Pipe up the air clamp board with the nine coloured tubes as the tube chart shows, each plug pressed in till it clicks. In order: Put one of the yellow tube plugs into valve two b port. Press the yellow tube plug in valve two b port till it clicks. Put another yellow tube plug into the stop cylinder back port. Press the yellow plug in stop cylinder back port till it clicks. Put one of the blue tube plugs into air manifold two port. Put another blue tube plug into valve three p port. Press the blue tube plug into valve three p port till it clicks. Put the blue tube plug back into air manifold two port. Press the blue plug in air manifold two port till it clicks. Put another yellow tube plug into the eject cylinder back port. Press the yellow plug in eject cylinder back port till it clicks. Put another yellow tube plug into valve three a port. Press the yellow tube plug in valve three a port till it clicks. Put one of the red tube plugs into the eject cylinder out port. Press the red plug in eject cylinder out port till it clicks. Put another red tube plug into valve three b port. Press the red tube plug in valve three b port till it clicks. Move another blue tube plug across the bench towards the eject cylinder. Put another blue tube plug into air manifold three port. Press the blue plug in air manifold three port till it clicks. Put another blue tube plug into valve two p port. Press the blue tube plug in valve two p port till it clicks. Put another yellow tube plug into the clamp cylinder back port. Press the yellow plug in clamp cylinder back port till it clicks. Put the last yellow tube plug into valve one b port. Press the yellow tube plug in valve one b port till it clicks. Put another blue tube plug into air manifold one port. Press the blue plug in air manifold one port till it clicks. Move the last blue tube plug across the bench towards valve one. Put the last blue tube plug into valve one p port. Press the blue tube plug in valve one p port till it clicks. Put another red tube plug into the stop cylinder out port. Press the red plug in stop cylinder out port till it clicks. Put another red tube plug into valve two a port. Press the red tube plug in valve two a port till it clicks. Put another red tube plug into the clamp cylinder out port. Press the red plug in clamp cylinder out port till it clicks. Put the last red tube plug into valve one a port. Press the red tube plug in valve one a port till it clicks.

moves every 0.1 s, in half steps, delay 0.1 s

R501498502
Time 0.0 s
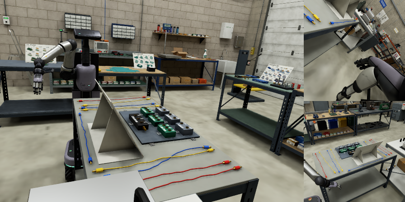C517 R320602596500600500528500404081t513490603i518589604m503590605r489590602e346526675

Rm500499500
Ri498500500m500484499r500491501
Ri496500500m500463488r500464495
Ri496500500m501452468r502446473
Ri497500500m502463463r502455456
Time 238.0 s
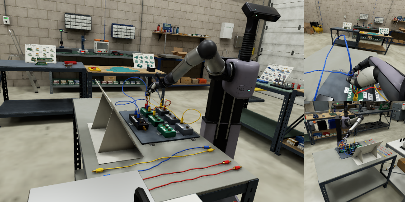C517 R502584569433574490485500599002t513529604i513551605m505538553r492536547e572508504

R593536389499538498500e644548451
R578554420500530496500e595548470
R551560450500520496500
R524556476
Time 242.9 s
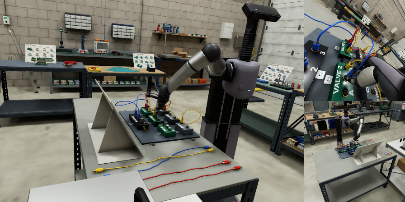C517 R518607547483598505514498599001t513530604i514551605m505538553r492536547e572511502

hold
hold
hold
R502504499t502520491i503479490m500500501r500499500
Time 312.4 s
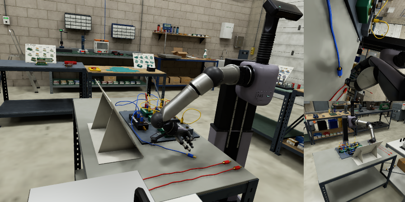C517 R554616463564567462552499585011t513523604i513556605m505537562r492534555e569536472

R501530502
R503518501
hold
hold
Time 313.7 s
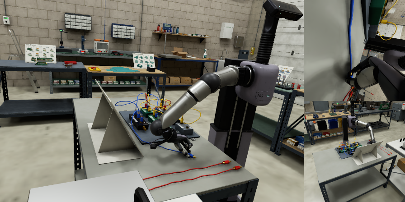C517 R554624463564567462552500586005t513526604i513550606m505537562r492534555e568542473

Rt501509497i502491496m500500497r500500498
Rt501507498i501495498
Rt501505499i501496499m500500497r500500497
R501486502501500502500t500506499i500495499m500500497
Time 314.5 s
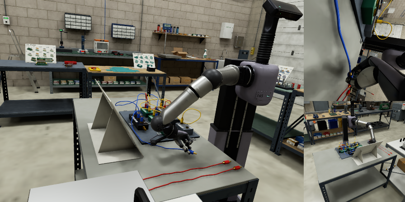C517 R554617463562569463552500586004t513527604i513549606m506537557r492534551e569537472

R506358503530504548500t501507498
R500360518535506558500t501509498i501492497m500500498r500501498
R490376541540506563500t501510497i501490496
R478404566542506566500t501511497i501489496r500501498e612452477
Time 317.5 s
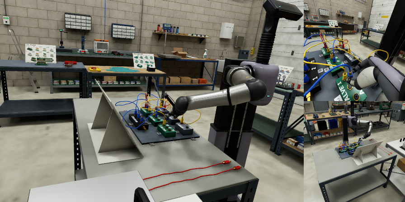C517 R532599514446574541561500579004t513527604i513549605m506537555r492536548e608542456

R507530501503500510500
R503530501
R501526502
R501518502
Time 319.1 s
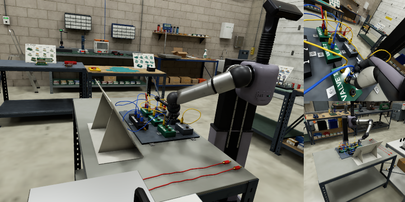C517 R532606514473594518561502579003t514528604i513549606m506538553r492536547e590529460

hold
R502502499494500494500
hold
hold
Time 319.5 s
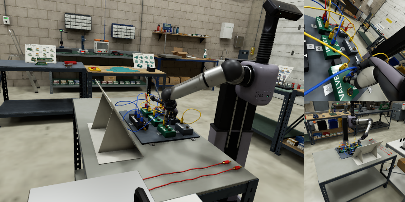C517 R532607515485598509561502579003t514528604i513549606m506538553r492536547e584525464

R503504496t500516494i503484493
Rt501522490i505477489
R504510495t501523490
R504514495t501524490i505476489
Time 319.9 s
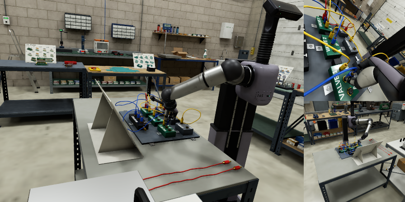C517 R532607515484598509561502579003t514528604i513548605m506538553r492536547e584525464

R503518496i505476488
R501518497
hold
hold
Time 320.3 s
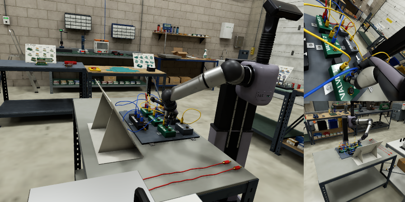C517 R532608514484598509561502579002t514528604i513548605m506538553r492536547e583526464

hold
R502504499t500512496i502487495
R501498502t500499500i500499500
R501498502t500498500i500501500
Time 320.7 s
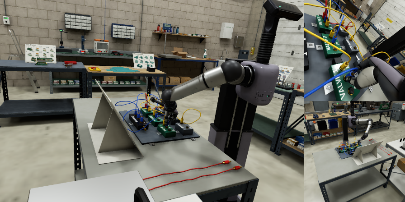C517 R532608514484598509561502579003t514528604i513548605m506538553r492536547e583526464

R501496502t500498500i500503500
R503490501502500499500t500497500i500504500
R502482499t500495500i500507500m500500502r500499502
R501476497504500498500t499495500i499506500m500500503r500498505
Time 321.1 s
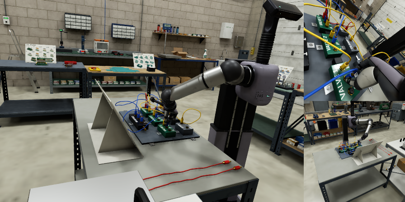C517 R532608514485598509561502579007t514525604i513551605m506538553r492536547e583526464

R501476497t499498501m500499503r500498506
R501482497m500500505r500499505
R501488497502500499500t499501500m500500503r500499503
R500492500r500500502
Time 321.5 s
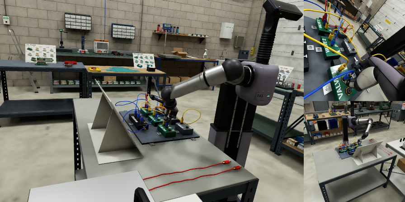C517 R532604514486598510561500579014t513521605i512557605m506537556r492534553e585525464

Rm499500502
Rr500500501
hold
Rm500500502
hold
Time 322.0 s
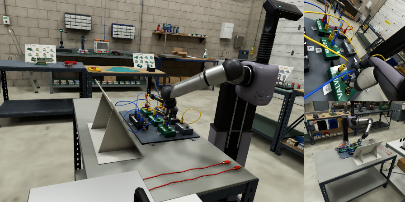C517 R531603514486598511561500579013t512522604i512558606m505537560r492534555e585525464

Rt500504500i500494500m500500502
R503498501499500498500m500500502
Rt500504500i501494500
Rt500504500i501494500
R503500501497500499500t500504500
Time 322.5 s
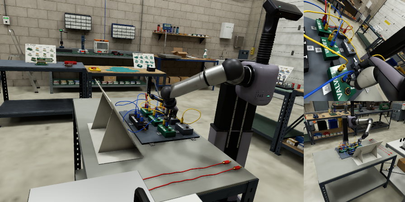C517 R531603514487599511561499579006t513526604i513552606m505537562r492534555e585524464

hold
R503502501
R501508502t501505499i501493498m500500499
R501516502t501512496i502486495m500500497r500500498
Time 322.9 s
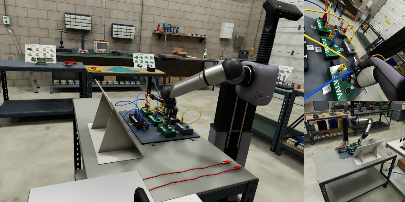C517 R532604514487599510561500579001t513529604i514548606m505537563r492534555e584524464

R501526502t501516494i503481492
R502534499t501511496i502487495m500500497r500500497
R501538497i502489496m500500497
R499536498t500509497i501490496r500500498
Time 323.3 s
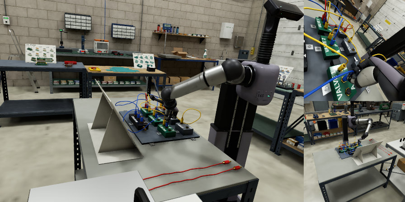C517 R532606514487599510561500579000t513531604i514543604m505537559r492534553e583525464

R496530497499500498500i502491496m500500497r500500498
R496522497t500509498i501492497r500500498
R496506497t500510497m500500497r500500498
R495500498t501513496i502489495r500500498
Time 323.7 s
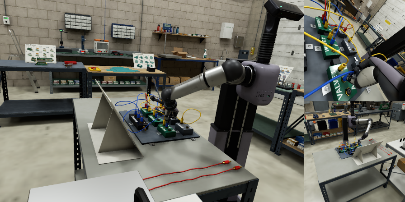C517 R532606514487599510561500579000t513531604i514543605m505537556r492534551e583526464

R497500499t501512496m500500498r500501498
Rt501510497i502490496m500501498r500501498
Rt501507498i500492497
Rt501506498i499493497r500501499
Rt501505499i499494498
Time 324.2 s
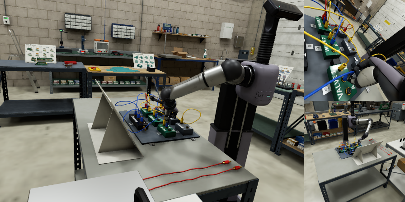C517 R532605514488599510561500579000t512530604i516545605m505538553r492535548e583525464

Rt501504499i499495498m500499501r500501501
Rt501503500i500496499m500500502r500500501
R500500500t501501499i500499499r500499503
R501498502t501496500i499506500m500499506r500498505
R501498502499500498500t501493500i499510500m500499504r500498506
R503496501i499510500m500499506r500499505
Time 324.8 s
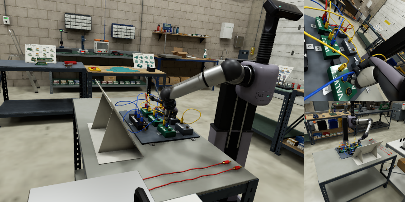C517 R532605514488599510561500579001t511529604i514547605m505537556r492535550e583525464

R514480492m500500504
R526460484
R534430475496494497500i500501500
R539406470493488490500
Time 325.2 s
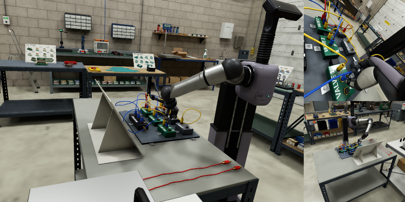C517 R533603513488599510561499579011t512523604i513556605m505537562r492534555e585523464

R553404451488476482500
R568418432483466473500
R584448410480456463500e584442505
R595472397479452457500
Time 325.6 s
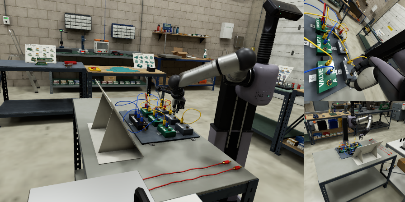C517 R541588505496600503551500586011t512523604i513556605m505537562r492534555e597511463

R598490391483448450500
R600496390486444448500
R600500390489444445500
R600506390493444445500
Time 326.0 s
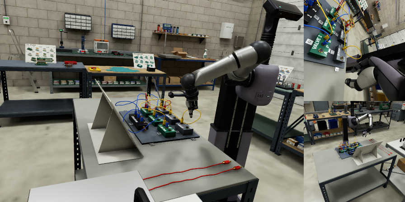C517 R558585487524597495523499597011t512523604i513556605m505537562r492534555e609505465

R599518388498444445500
R597534389500446445500
R592560397505450450500
R584580406507456453500
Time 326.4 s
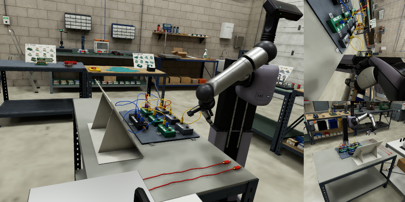C517 R576587469553584507490499599011t512523604i513556605m505537562r492534555e614506464

R569590425508464464500
R552586445507474474500
R534570466503484485500
R523552479
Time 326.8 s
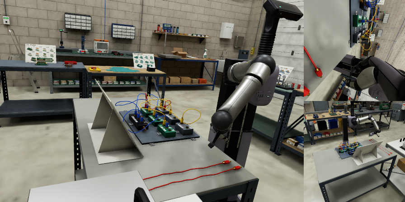C517 R589600455567569525466499594011t512523604i513556605m505537562r492534555e612519459

R512532489
R509518495
hold
hold
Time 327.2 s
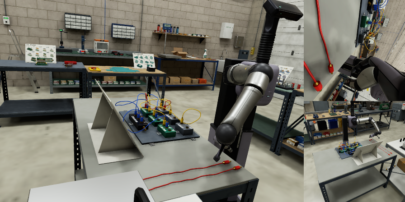C517 R592607452569567528463499593011t512523604i513556605m505537562r492534555e611526457

hold
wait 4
R500498504
hold
hold
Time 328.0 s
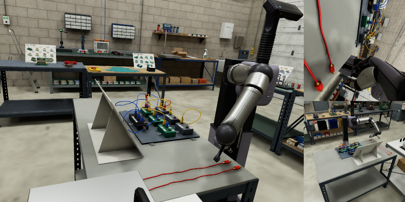C517 R592607452569567527463500593011t512523604i513556605m505537562r492534555e611526457

hold
hold
R504520500500498500500
R504542500500496500500
R504564500
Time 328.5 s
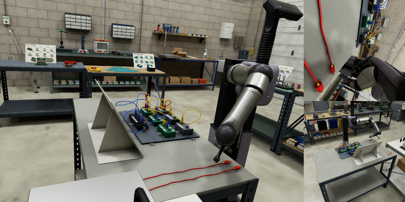C517 R592609452569567528463500593011t512523604i513556605m505537562r492534555e611527457

R504570500
R503562501
R503548501
R503530501
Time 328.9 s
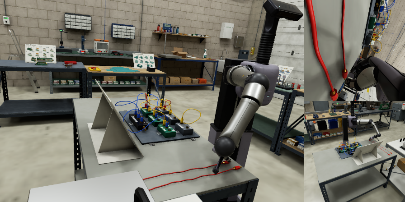C517 R592620452569567529462499592011t512523604i513556605m505537562r492534555e609536456

R501518502
hold
hold
hold
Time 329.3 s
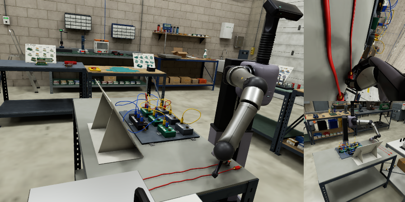C517 R592624452568567529462500592011t512523604i513556605m505537562r492534555e608539456

hold
Rt500505500i500496500
hold
Ri500496500
Rt500504500i500496500
Rt500504500i500496500
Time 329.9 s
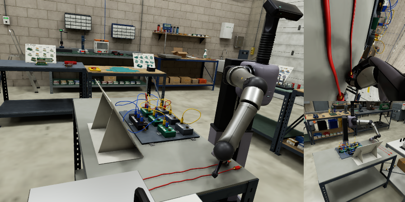C517 R592624452568567529462500592006t512527604i513553605m505537562r492534555e608539456

Rt500502500i500499500
Rt501503499i501496499
Rt501507497i501492497m500500498r500500498
R503486501t501512495i502487495m500500497
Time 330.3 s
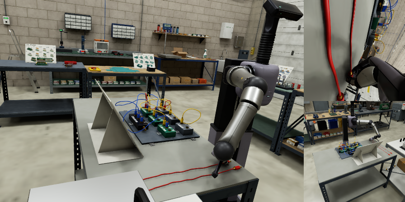C517 R592624452568567529462500592004t513528605i513552606m505537562r492534555e608539456

R503462501t501513495i502487495r500500497
R501430502500502500500t501513496m500500497
R502398504499508498500m500500497r500500498
R499372507501516497500r500500498e512402514
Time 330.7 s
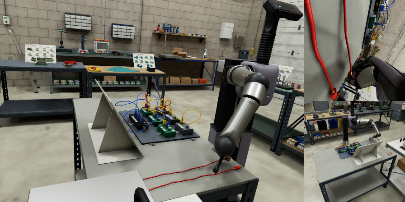C517 R592617452569567528463500593002t513529604i513550605m505537559r492534552e609535456

R499352514501526497500m500500497r500500498e510390522
R493352538500532500500
R485362569499536503500m500500498r500500498
R478384604499540507500m500500498r500500498
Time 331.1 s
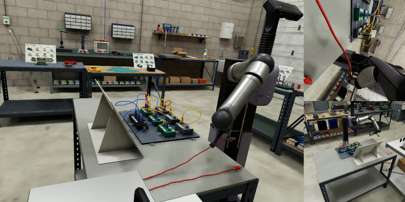C517 R591593455572567517477500597002t513529604i513550605m506537556r492534550e611517459

R472410630500542513500
R468430648500544521500
R465442655502546529500m500501498r500501499
R459448653505548538500
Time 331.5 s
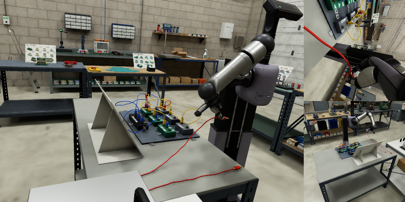C517 R586578476568573498502500600002t513529604i513550605m506537554r492534548e612499468

R453450650509550547500
R445450643517550557500
R437452638521548561500r500501499
R435454634528546565500
